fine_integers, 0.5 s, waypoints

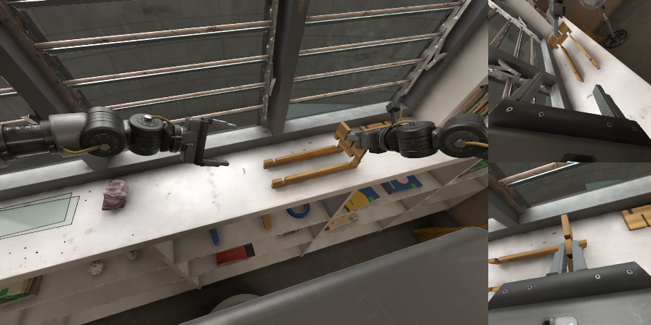R 510 -515 130, 76 0 -65, 0 -100 0, 11. L 518 -82 200, 4 -89 -45, -52 37 -77, 95. Base. Camera 124 -20 613, 61 -17 -78, -27 -96 0
51004,-51478,12995,-28490,-47,-13145,1144,51751,-8248,20020,6916,-23807,14843,9518,0,0,0

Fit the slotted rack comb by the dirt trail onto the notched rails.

50985,-51450,11749,-28461,-66,-13176,16,51733,-8260,20036,6912,-23808,14845,9518,2,-1,-3
